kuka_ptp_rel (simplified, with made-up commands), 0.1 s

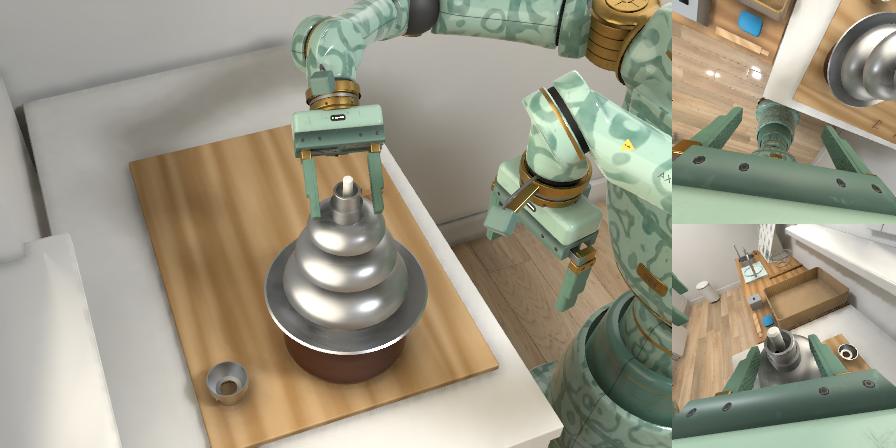R joints 92 51 -64 90 -84 69 -52, 603 -165 285, 33 78 -52, 92 -40 -1, 66. L joints 130 14 -95 80 160 -120 108, 487 38 313, 0 0 -100, 0 -100 0, 110. Torso joints 279. Base. Camera 992 452 1045, -35 -58 -74, -86 51 0

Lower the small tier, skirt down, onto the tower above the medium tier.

R: PTP_REL {A1 -0.01, A2 -0.02, A3 -0.01, A4 -0.05, A5 0.01, A6 0.01, A7 -0.04}
R: GRIP(66.3)
L: PTP_REL {A1 -0.03, A2 -0.02, A3 0.00, A4 -0.05, A5 -0.01, A6 -0.01, A7 -0.02}
